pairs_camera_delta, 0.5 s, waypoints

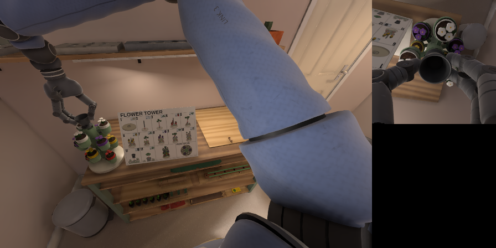R -462 -28 570, 0 77 64, -94 21 -25, 41, tips 0 -33 177, 15 29 178, -15 31 178. Base. Head -25 39. Camera 648, 0 -77 -63

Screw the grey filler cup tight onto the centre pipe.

position x=-3 y=-2 z=+1 rotation rx=-0.1 ry=+19.4 rz=+16.3 grip=-15 thumb thumb_x=+0 thumb_y=+12 thumb_z=-3 index index_x=+0 index_y=-7 index_z=-2 middle middle_x=+0 middle_y=-10 middle_z=-2 | base forward=+0 left=+0 turn_left=+0.0 | head pan=+0.1 tilt=+0.0
